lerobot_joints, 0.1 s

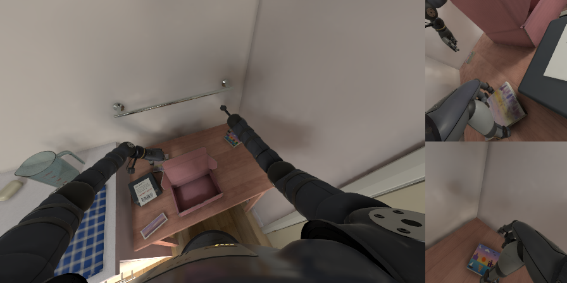R joints 38 12 -28 58 -10 -68 91, 701 -256 113, 27 15 -95, 48 -88 0, 70, tips 15 -12 123, 15 104 124, 7 44 74, -10 40 66, -22 39 60. L joints 48 24 -64 35 106 -56 -109, 593 217 14, 18 0 -98, 2 100 0, 54, tips 15 1 124, 15 -93 125, 6 -44 66, -10 -41 59, -21 -40 53. Torso joints 858. Base. Head -10 52. Camera 124 -13 762, 61 -11 -79, -17 -98 0
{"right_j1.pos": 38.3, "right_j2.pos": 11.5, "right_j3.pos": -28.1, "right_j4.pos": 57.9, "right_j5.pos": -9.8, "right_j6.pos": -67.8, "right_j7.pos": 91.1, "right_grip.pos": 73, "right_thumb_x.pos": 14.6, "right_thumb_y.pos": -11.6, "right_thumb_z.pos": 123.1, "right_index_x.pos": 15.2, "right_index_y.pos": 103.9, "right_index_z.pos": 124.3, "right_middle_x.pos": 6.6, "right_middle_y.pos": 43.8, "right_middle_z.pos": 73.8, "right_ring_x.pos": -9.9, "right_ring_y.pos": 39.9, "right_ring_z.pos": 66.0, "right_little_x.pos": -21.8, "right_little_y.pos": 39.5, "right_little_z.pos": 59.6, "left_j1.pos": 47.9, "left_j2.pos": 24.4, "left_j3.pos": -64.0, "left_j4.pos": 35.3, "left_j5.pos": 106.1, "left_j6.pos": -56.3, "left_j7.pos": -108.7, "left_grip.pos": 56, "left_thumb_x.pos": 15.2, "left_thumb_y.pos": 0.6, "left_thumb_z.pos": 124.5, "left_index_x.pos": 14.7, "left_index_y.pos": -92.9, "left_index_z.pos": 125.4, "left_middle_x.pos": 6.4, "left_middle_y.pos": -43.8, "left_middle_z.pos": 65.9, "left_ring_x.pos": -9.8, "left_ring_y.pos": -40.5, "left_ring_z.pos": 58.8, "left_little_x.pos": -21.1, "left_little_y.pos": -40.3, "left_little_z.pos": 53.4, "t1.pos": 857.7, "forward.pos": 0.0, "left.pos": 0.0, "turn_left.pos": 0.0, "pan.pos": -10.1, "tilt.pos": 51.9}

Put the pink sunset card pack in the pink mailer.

{"right_j1.pos": 38.4, "right_j2.pos": 11.5, "right_j3.pos": -28.1, "right_j4.pos": 57.9, "right_j5.pos": -9.8, "right_j6.pos": -67.8, "right_j7.pos": 91.1, "right_grip.pos": 73, "right_thumb_x.pos": 14.8, "right_thumb_y.pos": -11.0, "right_thumb_z.pos": 123.1, "right_index_x.pos": 15.2, "right_index_y.pos": 105.3, "right_index_z.pos": 124.1, "right_middle_x.pos": 6.6, "right_middle_y.pos": 43.6, "right_middle_z.pos": 73.6, "right_ring_x.pos": -10.0, "right_ring_y.pos": 39.9, "right_ring_z.pos": 66.0, "right_little_x.pos": -21.6, "right_little_y.pos": 39.5, "right_little_z.pos": 59.7, "left_j1.pos": 47.9, "left_j2.pos": 24.7, "left_j3.pos": -64.1, "left_j4.pos": 35.9, "left_j5.pos": 105.9, "left_j6.pos": -56.2, "left_j7.pos": -108.2, "left_grip.pos": 41, "left_thumb_x.pos": 15.3, "left_thumb_y.pos": -12.8, "left_thumb_z.pos": 125.5, "left_index_x.pos": 15.6, "left_index_y.pos": -78.6, "left_index_z.pos": 126.3, "left_middle_x.pos": 6.4, "left_middle_y.pos": -43.8, "left_middle_z.pos": 63.3, "left_ring_x.pos": -9.5, "left_ring_y.pos": -41.6, "left_ring_z.pos": 56.2, "left_little_x.pos": -20.8, "left_little_y.pos": -40.2, "left_little_z.pos": 51.7, "t1.pos": 857.7, "forward.pos": 0.2, "left.pos": 0.0, "turn_left.pos": 0.0, "pan.pos": -10.1, "tilt.pos": 51.9}
